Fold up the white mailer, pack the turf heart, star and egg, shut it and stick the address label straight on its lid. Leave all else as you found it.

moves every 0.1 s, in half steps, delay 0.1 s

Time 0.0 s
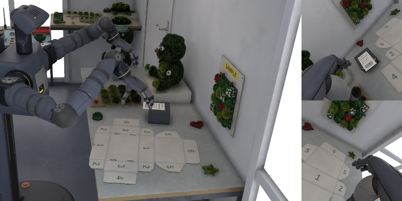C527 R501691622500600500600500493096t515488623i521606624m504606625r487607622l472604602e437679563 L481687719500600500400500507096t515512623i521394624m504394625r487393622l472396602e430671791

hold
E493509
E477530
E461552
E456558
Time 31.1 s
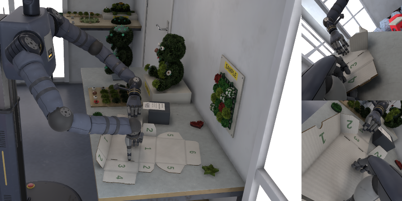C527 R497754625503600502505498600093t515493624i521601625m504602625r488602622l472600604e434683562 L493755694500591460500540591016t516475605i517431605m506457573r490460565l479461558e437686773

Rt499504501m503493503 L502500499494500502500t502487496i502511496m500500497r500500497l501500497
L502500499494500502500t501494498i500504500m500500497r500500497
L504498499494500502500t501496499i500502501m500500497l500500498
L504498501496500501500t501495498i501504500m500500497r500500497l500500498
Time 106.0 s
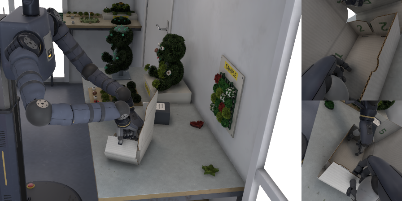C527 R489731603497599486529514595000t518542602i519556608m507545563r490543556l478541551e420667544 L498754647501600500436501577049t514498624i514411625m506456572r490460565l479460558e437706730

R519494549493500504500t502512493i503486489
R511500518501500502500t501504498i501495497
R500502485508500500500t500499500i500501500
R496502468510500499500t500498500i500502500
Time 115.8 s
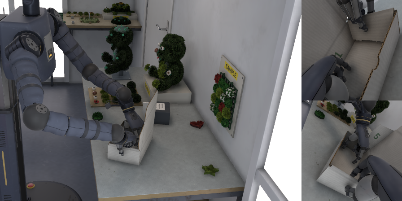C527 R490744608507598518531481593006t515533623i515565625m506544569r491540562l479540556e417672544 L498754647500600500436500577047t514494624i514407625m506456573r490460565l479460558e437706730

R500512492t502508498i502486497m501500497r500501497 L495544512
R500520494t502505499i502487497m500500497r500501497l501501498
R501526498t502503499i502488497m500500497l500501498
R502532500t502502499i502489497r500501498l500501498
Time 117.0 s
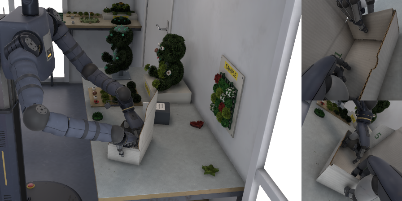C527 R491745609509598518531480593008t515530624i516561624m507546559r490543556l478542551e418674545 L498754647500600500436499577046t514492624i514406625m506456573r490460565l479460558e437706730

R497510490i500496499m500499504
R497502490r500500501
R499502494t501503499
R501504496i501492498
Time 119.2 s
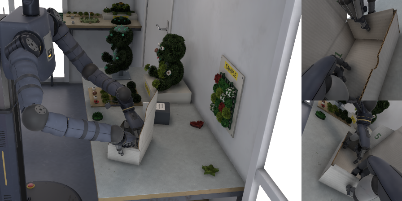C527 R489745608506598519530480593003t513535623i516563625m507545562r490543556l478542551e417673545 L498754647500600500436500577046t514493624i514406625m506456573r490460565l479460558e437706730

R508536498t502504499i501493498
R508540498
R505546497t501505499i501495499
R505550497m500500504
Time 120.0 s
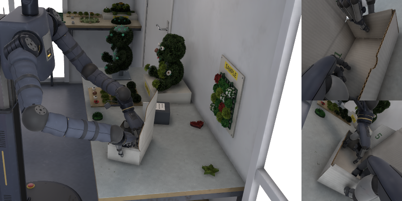C527 R490746609509598517530481593006t515530624i516558624m507545559r490543556l478542551e417674545 L497754647500600501436499577046t513491624i514405624m506456573r490460565l479460558e437706730

R504508491e499498498
R504500491t501507498i501496499m500499505e497496497
R505500495i501494498
Rt500503500i501491498
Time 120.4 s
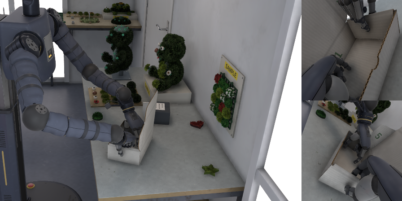C527 R489745608507598517530481593004t515534623i516562625m507545563r490543557l478542552e417672544 L498754647500600500436500577047t514494624i514407625m506456573r490460565l479460558e437706730

Rt500502500
Ri501492498
Rt500506498i502489496r500499501l500499501
R507502496t501515495i503481492m500500502
Rt502524490i505472487m500500501
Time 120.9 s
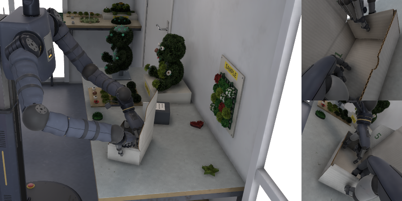C527 R489745608506598518531481593004t515534624i516561625m507545563r490543557l478542552e417672544 L498754647500600500436500577047t514494624i514407625m506456573r490460565l479460558e437706730

Rt502524490i505472487r500501499l500500499
R505500497t503524490i506472487m499500500
Rm500500499l500501499
Rr500500499
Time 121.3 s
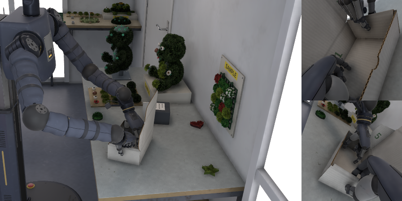C527 R489745608506598518531481593001t515536623i516559625m507545564r490543557l478541552e417672544 L498754647500600500436500577047t514494624i514407625m506456573r490460565l479460558e437706730

Rm500500499
hold
Rt502521492i505476489
R506508498t502517494i504479491
R506516498t501513495i503482493
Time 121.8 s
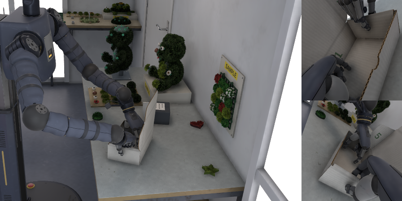C527 R489745608506598518531481593001t515536623i516559625m507545563r490543556l478542551e417672544 L498754647500600500436500577047t514494624i514407625m506456573r490460565l479460558e437706730

R505522497t501512496i503484494
R505530497t500510497i502486495
R505536495t501511497i502488496
R505542495t501511497
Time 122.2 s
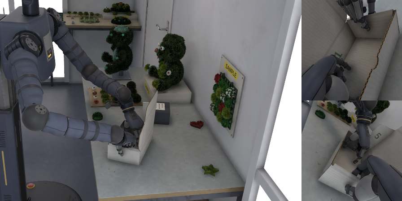C527 R489745608507598518531480593002t515535623i516559625m507546561r490543556l478542551e417673545 L498754647500600500436500577046t514493624i514406625m506456573r490460565l479460558e437706730

R504542493t501511497i502490497
Rt501511497
Ri501491497
Rt501510497
Rt500509498i500493498
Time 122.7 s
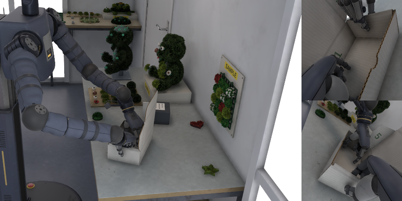C527 R490745608508598518530480593003t516534624i516558625m507546560r490543556l478542551e417673545 L498754647500600501436499577046t514492624i514405624m506456573r490460565l479460558e437706730

R504546493t500506498i500495498
R504550493t500505499i500497499m500499503l501500500
R502556491t500504499i500498500m500499505r500500501l501499501
R502558491i500499500m500499506r500499502l501499502
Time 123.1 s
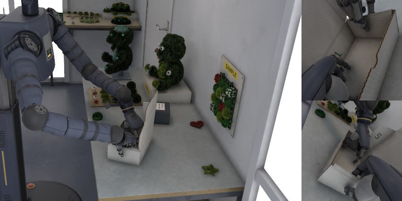C527 R490745609509598518530480593005t515532624i516557624m507545559r490543556l478542551e417674545 L497754647500600501436499577045t514491624i514405624m506456573r490460565l479460558e437706730

R501558489t500504499i500500501m500499508r500499503l501499503
R501558489r500499503
Ri500501500m500498509r500499503l500499502
Rl500499502
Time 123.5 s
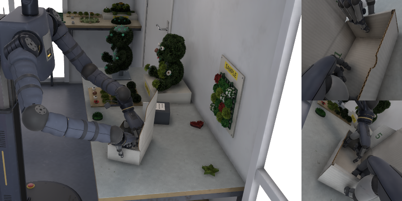C527 R490746609510598518530480593006t515530624i516558625m507545560r490542560l479540554e417674545 L497754647500600501436499577044t513490624i514406625m506456573r490460565l479460558e437706730

Rt501504499m499499510r500499502
R502554491m499499510
R502554493l501500501
Rt500503500m500499510r500500501
hold
R502556491m500499511r500500501l500500501
Ri500501500
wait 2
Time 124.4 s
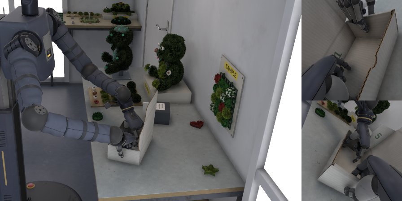C527 R490746608510598518530480593007t515530625i516560625m507544561r490541563l479539557e417674545 L497754647500600501436500577044t513491624i514407625m506456573r490460565l479460558e437706730

hold
hold
hold
R502556491
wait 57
R504538491
R506524490
R506522492t501503499i500499500
hold
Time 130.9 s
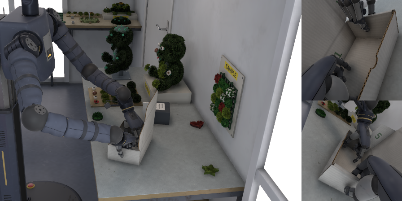C527 R489745608509598518530480593005t515532625i516561625m507544564r490541563l479539557e417674545 L497754647500600500436500577045t513492624i514408625m506456573r490460565l479460558e437706730

hold
R508506498501500502500t500501500 L508506498501500502500
hold
R508510500501500502500
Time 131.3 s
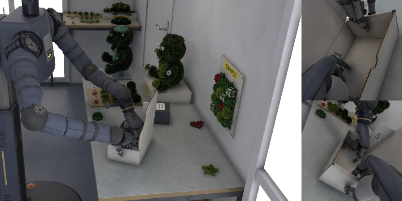C527 R489745607509598518530480593004t515533624i516561626m507543568r490541563l479539557e416673544 L498753647499600501436499577047t514494624i514408625m506456573r490460565l479460558e437706730

hold
Rt500502500
R502508501497500505500 L500514502t501502500i500499500m500500501r500500501l500500501
R503504503486500510500 L498532507504500501500i500499500
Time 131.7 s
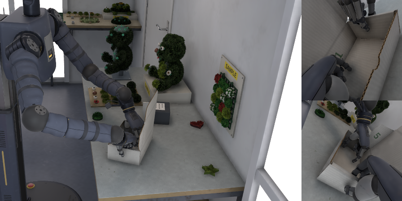C527 R490745607509598518530480593003t515533624i516561625m507543569r490541563l479539557e416673544 L498753647500600500436500577047t514495624i515410625m506456573r490460565l479460558e437706730

R505502503477500514500t500501499 L493546512505500503500i500498500
R505504505472500513500 L493548514i500497500
R505506505472500511500 L495548514505498505500i500497500
R507506504474500511500
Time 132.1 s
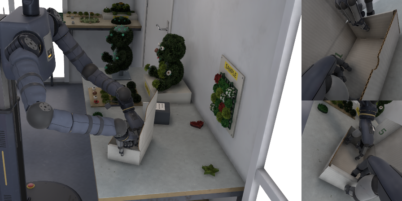C527 R490744607501600503531496595003t515534624i516561625m507543570r490541563l479539557e421670546 L498754647500600500436501577047t514495624i515410625m506456574r490460566l479460559e437706730

R507506502474500511500 Lt501503501
R507506502471500509500 Lt502503501
R507514502475500508500 Li501497501
R508532500487500505500
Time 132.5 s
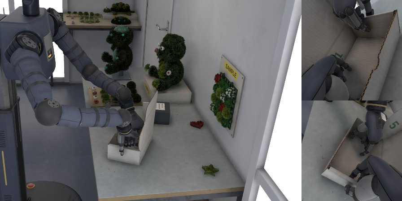C527 R490744608494598483531518593003t515534624i516561625m507543571r490541563l479539557e428669549 L498754647500600500436500577047t514496625i515410625m506456574r490460566l479460559e437706730

R505542497 Lt503504500
R502534493 Li500496500
Lt502506499
R501520489
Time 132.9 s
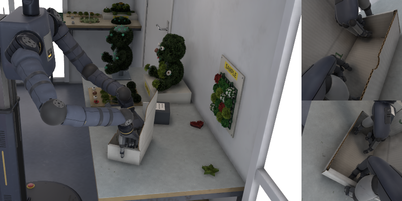C527 R490748608493597476531525592004t515532624i516560625m507544571r490541560l479539557e431671551 L498753647500600500436500577046t515494625i515410626m506456574r490460566l479460559e437706730

Lt502507499i500496499
Rt501508498i500495499
R501520489t502519494i502485495m500500499r500500503l500500499 Lt503508500
Rt504530487i505474488m500500497r500500501l500501498
